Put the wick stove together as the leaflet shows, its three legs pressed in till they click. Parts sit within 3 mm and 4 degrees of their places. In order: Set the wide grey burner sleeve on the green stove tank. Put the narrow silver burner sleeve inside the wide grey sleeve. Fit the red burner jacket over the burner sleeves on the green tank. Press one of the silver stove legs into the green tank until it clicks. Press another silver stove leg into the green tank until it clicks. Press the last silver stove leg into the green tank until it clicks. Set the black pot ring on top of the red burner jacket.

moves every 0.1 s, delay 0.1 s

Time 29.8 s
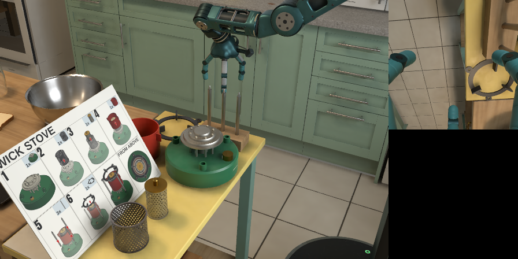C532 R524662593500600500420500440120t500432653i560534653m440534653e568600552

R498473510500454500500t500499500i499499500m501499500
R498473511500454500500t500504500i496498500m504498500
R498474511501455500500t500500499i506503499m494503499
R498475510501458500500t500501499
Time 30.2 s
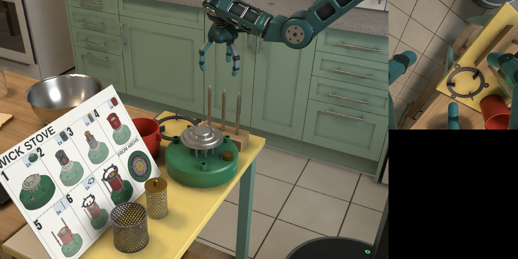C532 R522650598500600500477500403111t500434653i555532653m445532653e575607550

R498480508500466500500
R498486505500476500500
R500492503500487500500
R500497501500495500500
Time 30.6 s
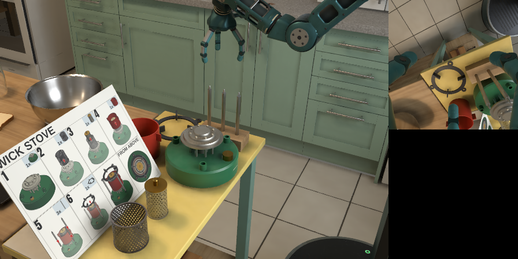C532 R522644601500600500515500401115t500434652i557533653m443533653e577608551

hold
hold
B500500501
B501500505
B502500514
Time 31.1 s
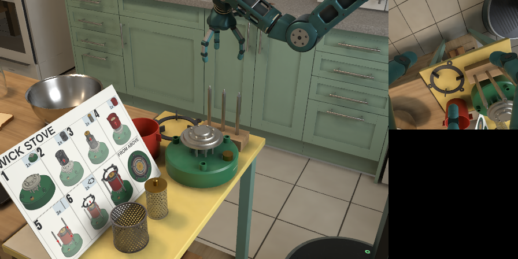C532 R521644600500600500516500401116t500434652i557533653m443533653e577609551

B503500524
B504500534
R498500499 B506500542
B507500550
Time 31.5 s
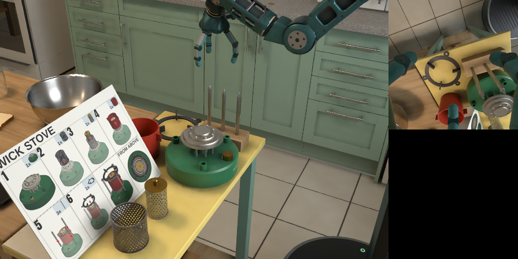C532 R512644588500600500526500403116t500434652i557533653m443533653e572608544

R499500499 B507500557
B508501563
B509501568
R500500499 B510501572
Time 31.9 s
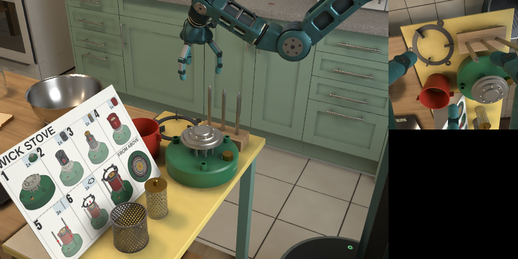C532 R497644562500600500543500410116t500434652i557533653m443533653e565608531

B511501576
R500500499 B511501579
R500500499 B511501580
B510501579
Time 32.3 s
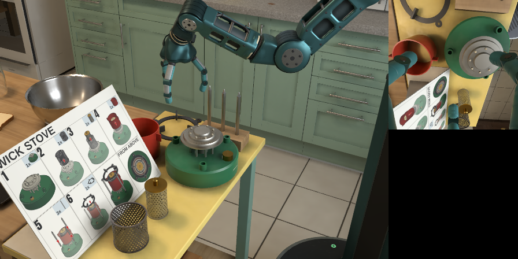C532 R486644526500600500564500423116t500434652i557533653m443533653e560608512

B510501578
B510501576
B510501573
B509501569
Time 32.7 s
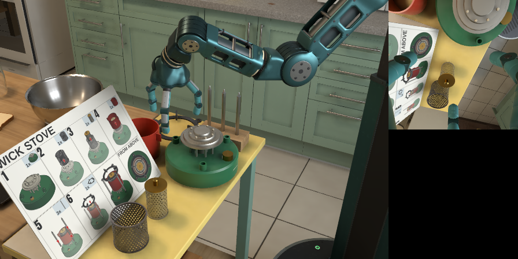C532 R485644489500600500580500440116t500434652i557533653m443533653e559608493

B509501563
B508501556
B506501549
B505500542
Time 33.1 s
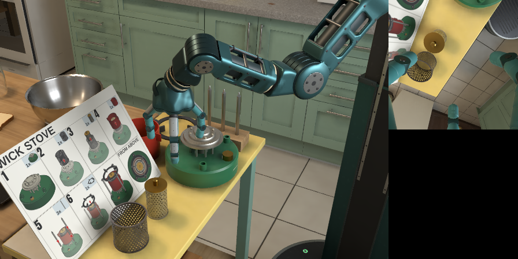C532 R489644462500600500589500455116t500434652i557533653m443533653e562608479

R500499502 B504500533
B503500524
B502500515
R500500502 B502500506
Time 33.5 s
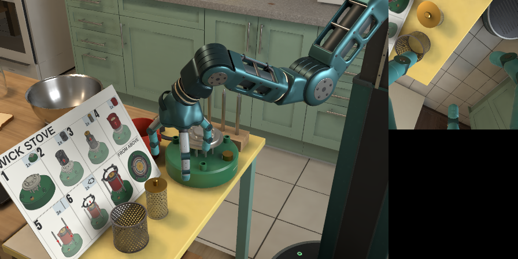C532 R492644450500600500593500462116t500434652i557533653m443533653e564608473

B509500495
B523500483
B537499472
R495504496 B548499464
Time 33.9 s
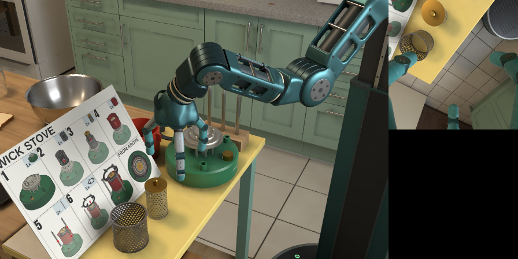C532 R485643451499600500591500459116t500434652i557533653m443533653e556609469

R494504496 B553498462
B552498462
B545499468
B533499478
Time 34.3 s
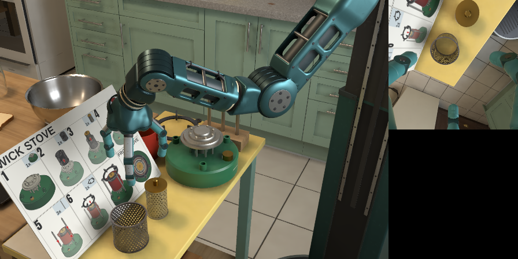C532 R461644449501600500586500449116t500434652i557533653m443533653e536608461

B517500487
hold
R504497501
hold
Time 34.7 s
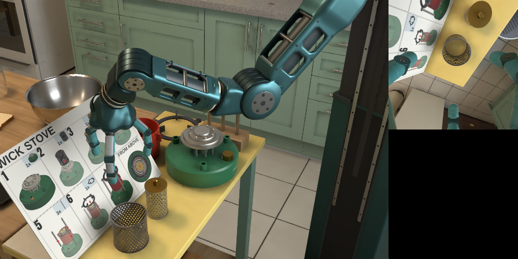C532 R458644451500600500585500447116t500434652i557533653m443533653e532608460

hold
hold
hold
hold
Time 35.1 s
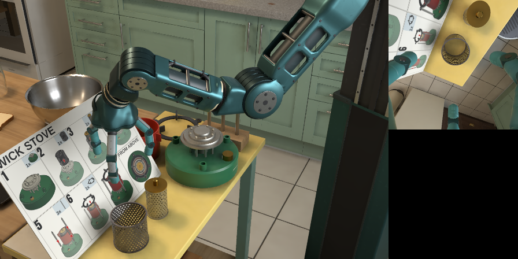C532 R457644450500600500585500447116t500434652i557533653m443533653e532608459

hold
hold
R500502500
R500513498
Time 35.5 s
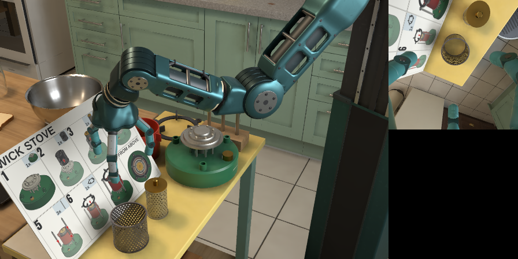C532 R458644450500600500585500447116t500434652i557533653m443533653e532608459

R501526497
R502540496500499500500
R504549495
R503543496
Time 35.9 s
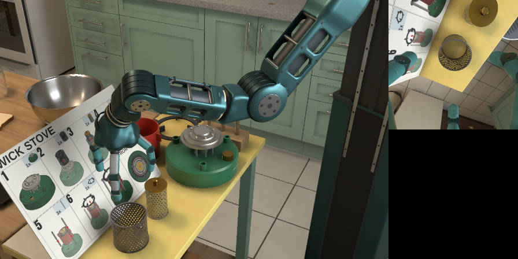C532 R459660448501600500585499448116t500434652i557533653m443533653e535611460

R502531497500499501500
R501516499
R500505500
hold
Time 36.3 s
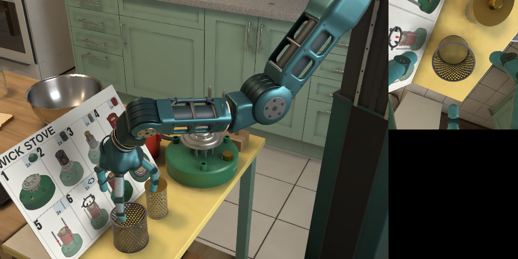C532 R459669448500600500586500449116t500434652i557533653m443533653e537612460

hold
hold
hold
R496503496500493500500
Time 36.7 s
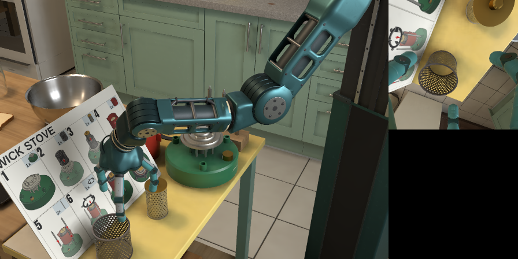C532 R459669448500600500586500449116t500434652i557533653m443533653e537612460

R492506491500483500500
R488509486500473500500
R485512482500465500500
R485514482499465500500
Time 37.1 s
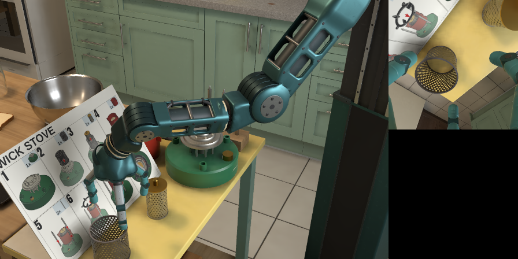C532 R455673442501600501599499485116t500434652i557533653m443533653e534610459

R487515485499471501500
R492518491499481501500
R497520496499491501500
R499520499
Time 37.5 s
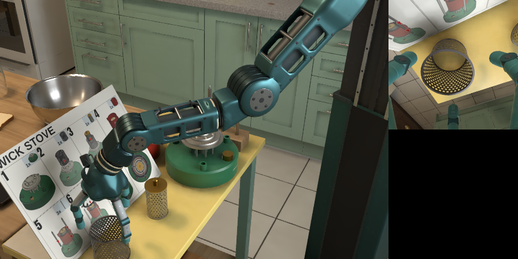C532 R451681437500600500599500515116t500434652i557533653m443533653e529606459

R500518500
R500511500500500500500
hold
hold
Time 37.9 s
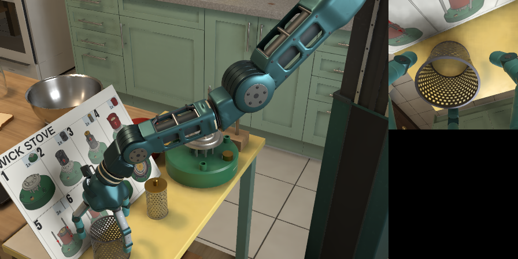C532 R451686437500600500599500516116t500434652i557533653m443533653e527604458

hold
R499499498
R497499495
R496499496
hold
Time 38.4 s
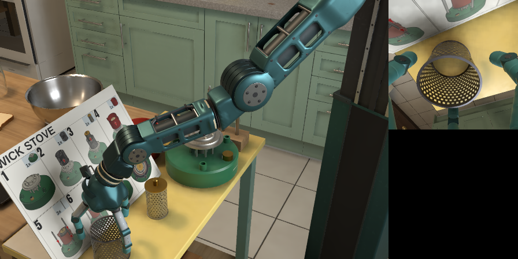C532 R450685436500600500599500516116t500434652i557533653m443533653e525602457

hold
hold
Rt500507500i496498500m504498500
Rt500513500i491495500m509495500
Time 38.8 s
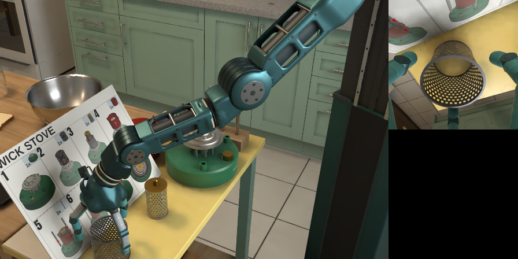C532 R450685436500600500599500516116t500434652i557533653m443533653e525602457

Ri490494500m510494500
Ri490494500m510494500
Rt500503500i490494500m510494500
Rt500502500i490494500m510494500
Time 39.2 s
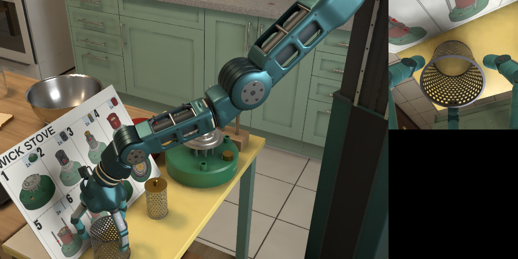C532 R450685436500600500599500516091t500447652i547527653m453527653e525602457

Rt500504500i496498500m504498500
Rt500499500i499500500m501500500
Rt500506500i492495499m508495499
Rt500513498i483490496m517490496
Rt500519497i477487494m523487494
hold
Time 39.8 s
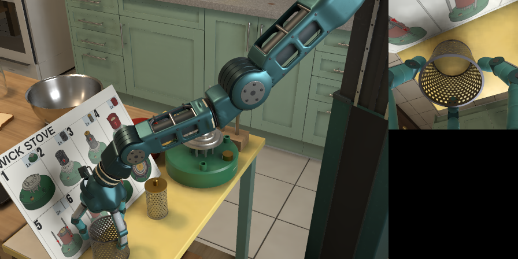C532 R450685436500600500599500516081t500448652i541524652m459524652e525602457

R500496500500501500500
R501489501500503500500
R504480506500507500500
R508469515500511500500
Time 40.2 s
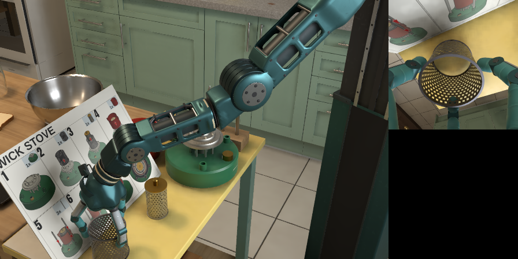C532 R450682437500600500599500512080t500449652i541524652m459523652e529605458

R514461526500513500500
R520458536500514500500
R524459542500515499500
R526462546501515499500
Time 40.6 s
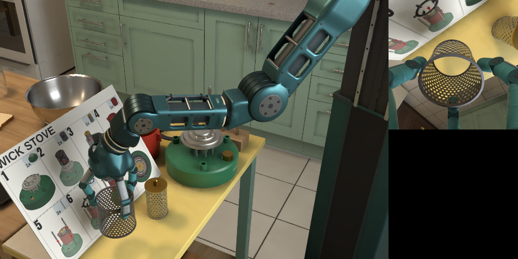C532 R457665449499600499600501492080t500449652i541524652m459523652e539615465

R529468549501515499500
R532474551500516499500
R534481553500517499500
R535486554501517499500
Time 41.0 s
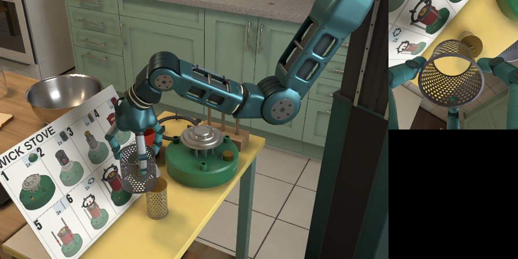C532 R469652471499600499595501469080t500449652i541524652m459523652e549620473

R536490555501517499500
R537493554500517499500
R537494554500517499500
R536495554501517498500
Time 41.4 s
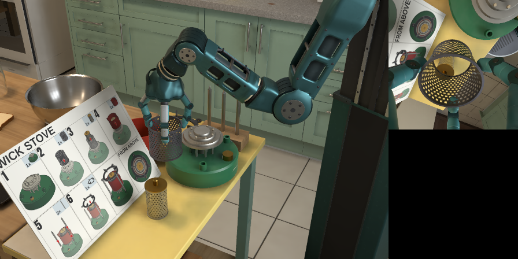C532 R485647495499600499584501445080t500449652i541524652m459523652e558624480

R535497553501517498500
R534499551501516499500i480487495m520487495
R528503542501513500500i480487495m520487495
R519509528501509499500i480487495m520487495
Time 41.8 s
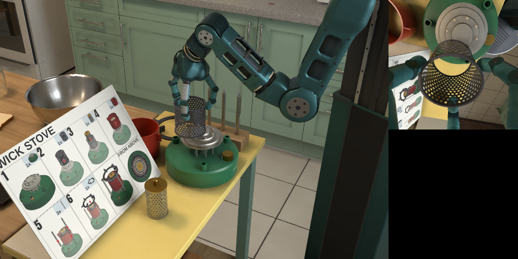C532 R500646517499600500568500426080t500449652i541524652m459523652e564625484

R511509515501505499500i480487495m520487495
R504505506i480487495m520487495
Ri480487495m520487495
Ri480486495m520487495
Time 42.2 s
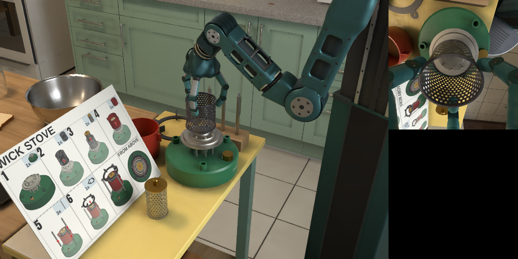C532 R504649523500600500563500422080t500449652i541524652m459523652e566626485

Ri480486495m520487495
R501503499i480486495m520487495
R502510498i480486495m520487495
R502513497i480486495m520486495
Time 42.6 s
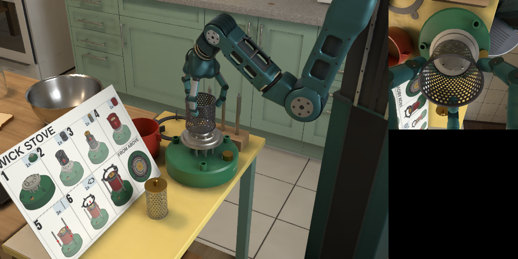C532 R504650523500600500563500422080t500449652i541523652m459523652e567626484

R501511498i480486495m520486495
R501509499i480486495m520486495
R501508500i480486495m520486495
R500505500i480486495m520486495
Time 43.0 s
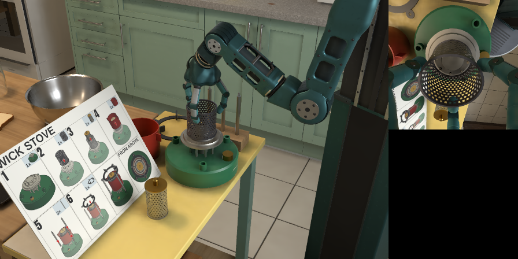C532 R505655522500600500563500422080t500449652i541523652m459523652e570627483

R500502500i480486495m520486495
Ri480486495m520486495
Ri480486495m520486495
Rt500517497i481486495m519486495
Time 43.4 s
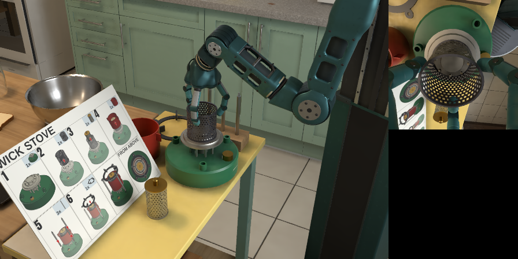C532 R505656522500600500563500422081t500448652i541524652m459524652e570627483

Rt500509499i490493498m510493498
Rt500501500i500500501m500500501
R500499500t500499500i501500500m499500500
Rt500499500i501501500m499501500
Rt500498500i501501500m499501500
Rt500498500i502501500m498501500
R500495500t500491500i509505500m491505500
R500486500t500493500
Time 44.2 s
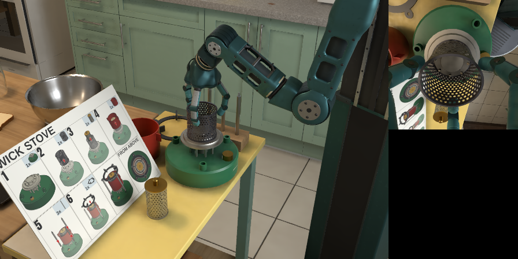C532 R505656522500600500563500422087t500445652i543525653m457525653e570626483

R499477499t500497500
R499472498
R494477491
R485491477
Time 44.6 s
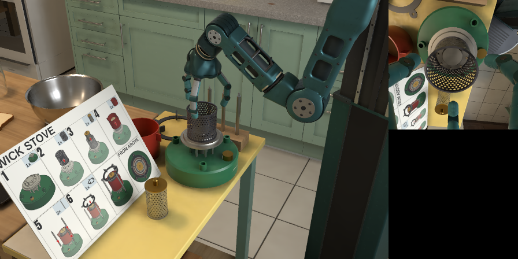C532 R504646521500600501563501422102t500440652i551530653m449529653e564625485

R477504464
R473513455
R470518452
R469519451
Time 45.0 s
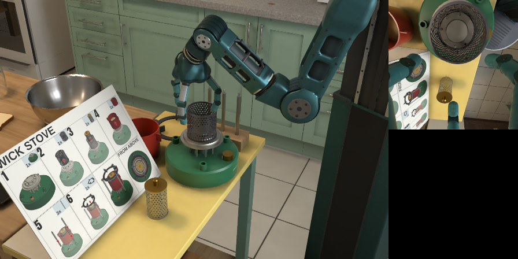C532 R494648505500600501563500422102t500440652i551530653m449530653e560625479

R470520452
R470521452
R471522455
R474525459
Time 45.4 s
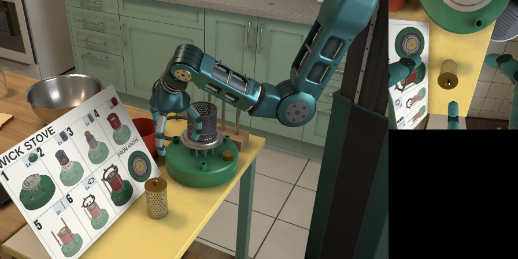C532 R481657483500600501563500422102t500440652i551530653m449530653e553622473

R481526469
R490525484
R497518495499500501500
R500508500
